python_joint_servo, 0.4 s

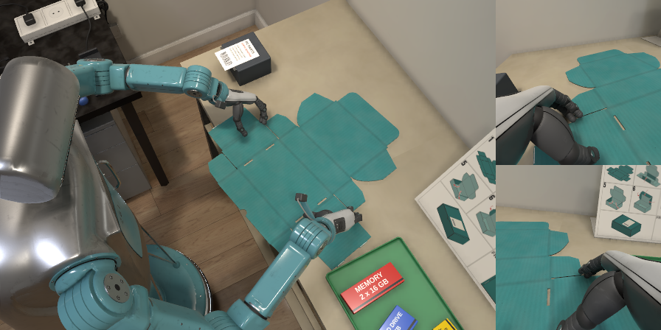R joints 36 23 -27 87 30 -61 56, 602 -169 28, 7 53 -84, 94 -32 -13, 96, tips 15 -12 123, 21 106 124, 5 108 125. L joints 36 38 -41 99 36 -56 68, 548 163 26, 2 -54 -84, -96 -24 13, 55, tips 16 -13 124, 21 -82 125, 4 -84 125. Torso joints 281. Base. Camera 267 -524 1209, 16 44 -89, 90 -44 -6
right.servo_j([0.628, 0.407, -0.464, 1.524, 0.520, -1.068, 0.975])
right.gripper.move(0.096)
right.move_thumb(0.015, -0.012, 0.123)
right.move_index(0.021, 0.106, 0.124)
right.move_middle(0.005, 0.108, 0.125)
left.servo_j([0.627, 0.658, -0.719, 1.734, 0.621, -0.975, 1.181])
left.gripper.move(0.055)
left.move_thumb(0.016, -0.013, 0.124)
left.move_index(0.021, -0.082, 0.125)
left.move_middle(0.004, -0.084, 0.125)
torso.move(0.281)
base.move(0.000, 0.000, 0.000)

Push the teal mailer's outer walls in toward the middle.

right.servo_j([0.542, 0.562, -0.458, 1.689, 0.694, -1.120, 0.845])
right.move_middle(0.004, 0.104, 0.126)
left.servo_j([0.720, 0.693, -0.788, 1.663, 0.876, -0.959, 0.865])
left.gripper.move(0.021)
left.move_thumb(0.015, -0.015, 0.124)
left.move_index(0.021, -0.078, 0.125)
left.move_middle(0.004, -0.078, 0.125)
